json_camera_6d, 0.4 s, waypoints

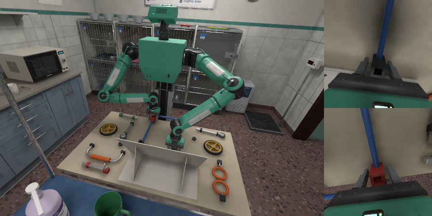R -75 98 1238, -5 85 53, -97 -16 16, 56. L 74 284 952, -5 85 52, 97 16 -17, 56. Base. Camera 761, 5 -85 -52
{"right": {"position": [-0.075, 0.098, 1.238], "rotation": [-0.218, 0.504, -0.835, -0.975, -0.156, 0.160], "gripper": 0.056}, "left": {"position": [0.074, 0.284, 0.952], "rotation": [0.227, -0.497, 0.838, 0.973, 0.158, -0.170], "gripper": 0.056}, "base": [0.000, 0.000, 0.000]}

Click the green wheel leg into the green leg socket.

{"right": {"position": [-0.073, 0.077, 1.226], "rotation": [-0.218, 0.505, -0.835, -0.974, -0.159, 0.159], "gripper": 0.056}, "left": {"position": [0.075, 0.264, 0.939], "rotation": [0.226, -0.494, 0.840, 0.973, 0.153, -0.171], "gripper": 0.056}, "base": [0.000, 0.000, 0.000]}
